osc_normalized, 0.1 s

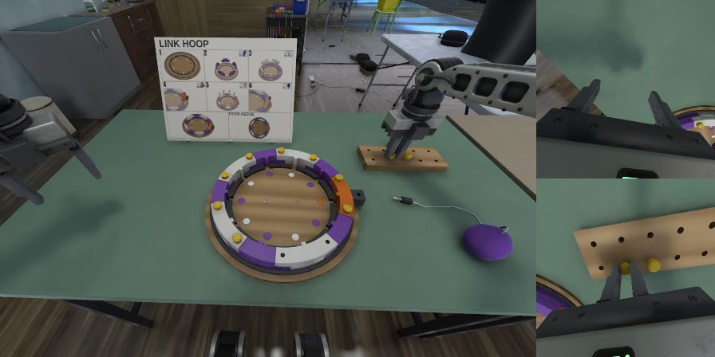R 568 -335 49, 0 0 -100, 7 -100 0, 17. L 360 391 130, 0 0 -100, 69 -72 0, 83. Base. Head 2 47. Camera 119 2 416, 68 2 -73, 3 -100 0

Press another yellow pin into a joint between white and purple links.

[0.000, 0.000, 0.029, 0.000, 0.000, 0.000, 0.99, 0.000, 0.000, 0.000, 0.000, 0.000, 0.000, -0.51, 0.000, 0.000, 0.000, 0.000, 0.000]
